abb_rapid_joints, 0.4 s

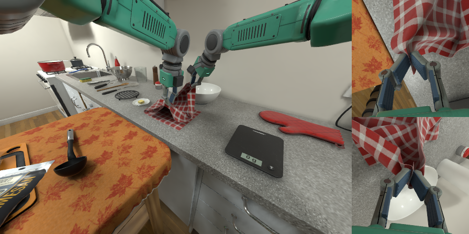R joints 129 8 43 62 -40 -46 -84, 726 -88 1086, 51 29 -81, 72 38 58, 3. L joints 138 -15 28 62 -19 -72 78, 590 26 1046, 13 11 -99, 67 -74 1, 3. Torso joints 228. Base. Head 0 31. Camera 135 -2 1254, 85 0 -53, 0 -100 0
T_ROB_R: MoveAbsJ [129.0,7.6,43.5,61.7,-40.0,-45.5,-84.2], vmax, fine, tool0;
T_ROB_R: g_MoveTo 3.5;
T_ROB_L: MoveAbsJ [138.2,-14.9,28.2,62.0,-18.8,-71.8,77.9], vmax, fine, tool0;
T_ROB_L: g_MoveTo 3.4;
Set_torso [228.4];
Set_base [0.0,0.0,0.0];
Set_head [0.0,31.5];

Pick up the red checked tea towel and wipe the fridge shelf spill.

T_ROB_R: MoveAbsJ [137.7,8.1,36.9,67.8,-34.1,-43.9,-56.8], vmax, fine, tool0;
T_ROB_R: g_MoveTo 0.0;
T_ROB_L: MoveAbsJ [147.0,-11.3,30.0,69.3,-24.8,-69.7,71.4], vmax, fine, tool0;
T_ROB_L: g_MoveTo 0.0;
Set_base [-0.1,0.1,0.0];
